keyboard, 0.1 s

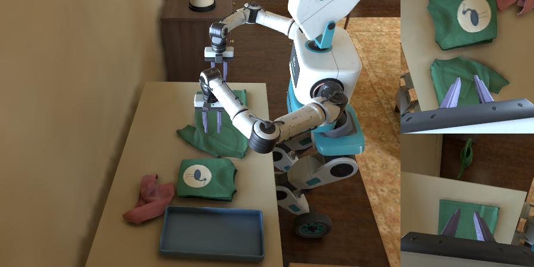R 49 947 1282, 1 100 0, 100 -1 -7, 40. L 8 943 938, 1 100 0, -100 1 7, 40. Base. Camera 1790, -3 72 70, 100 5 0

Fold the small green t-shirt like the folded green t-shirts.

R> a13 f1 L> a16 f1 w8
